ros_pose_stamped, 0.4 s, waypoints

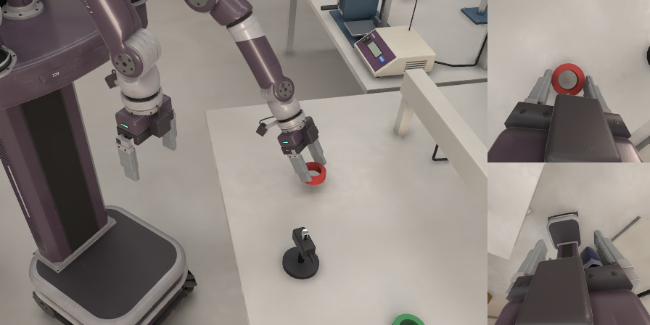R 400 -105 985, 0 0 -100, 0 -100 0, 94. L 573 259 771, 51 0 -86, 0 -100 -1, 63. Camera 943 -597 1630, -41 61 -68, 82 57 1
right_pose: {position: {x: 0.4001, y: -0.1045, z: 0.9855}, orientation: {x: 1.000, y: 0.000, z: -0.001, w: 0.000}}
right_gripper: {position: 0.0940}
left_pose: {position: {x: 0.5727, y: 0.2585, z: 0.7706}, orientation: {x: -0.964, y: 0.002, z: -0.265, w: 0.003}}
left_gripper: {position: 0.0630}

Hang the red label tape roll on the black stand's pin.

right_pose: {position: {x: 0.4002, y: -0.1051, z: 0.9854}, orientation: {x: 1.000, y: 0.000, z: 0.000, w: 0.000}}
left_pose: {position: {x: 0.6225, y: 0.1439, z: 0.8495}, orientation: {x: -0.965, y: -0.001, z: -0.263, w: 0.000}}
left_gripper: {position: 0.0529}
